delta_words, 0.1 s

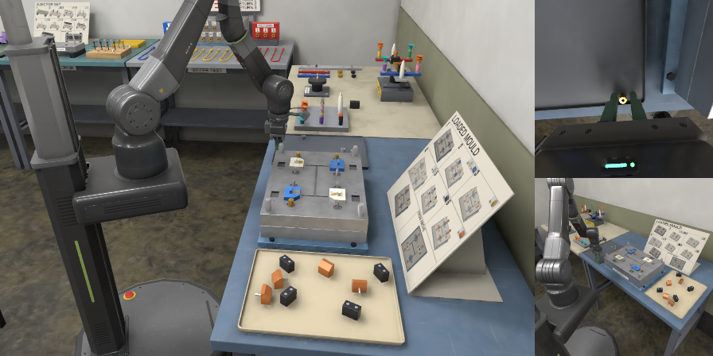R 27 659 1343, -1 100 0, -12 0 -99, 21. Base. Camera 687, -1 49 87, 100 2 0

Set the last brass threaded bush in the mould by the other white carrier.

R right 1 down 6 away 1 B500500500
